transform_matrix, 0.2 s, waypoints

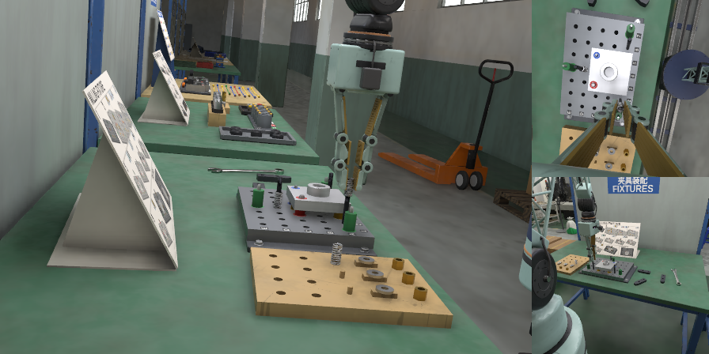R 650 189 114, 0 0 -100, -100 0 0, 16. Camera 944 1317 351, -12 -97 -22, -99 10 10
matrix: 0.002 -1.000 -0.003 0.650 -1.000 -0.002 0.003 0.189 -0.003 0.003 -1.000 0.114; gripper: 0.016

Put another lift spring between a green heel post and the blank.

matrix: 0.002 -1.000 -0.001 0.650 -1.000 -0.002 0.003 0.189 -0.003 0.001 -1.000 0.094; gripper: 0.012
